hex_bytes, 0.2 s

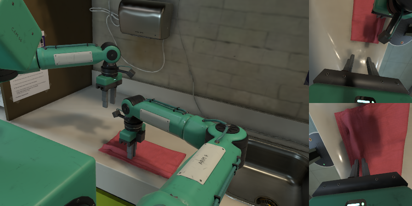R -40 590 787, -1 100 -1, 48 1 88, 9. L -152 441 924, -1 100 -2, -47 -3 -88, 38. Camera 606, 4 42 91, 100 -8 0

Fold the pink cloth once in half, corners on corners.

7F97FB80380A7FB7FEE12800800800800800800A69
